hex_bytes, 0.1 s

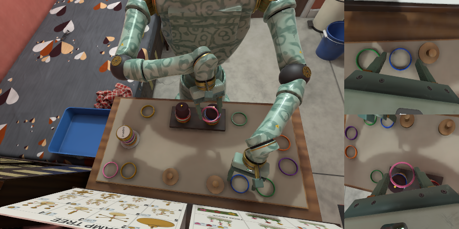R 67 634 335, 12 91 -41, -96 1 -27, 68. L 165 740 95, -16 91 -39, -92 0 38, 78. Base. Camera 785, -11 88 47, 99 12 0

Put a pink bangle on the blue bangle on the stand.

7A779D7DD8017E77DD6DC8097FD7FF80080080049A800800800
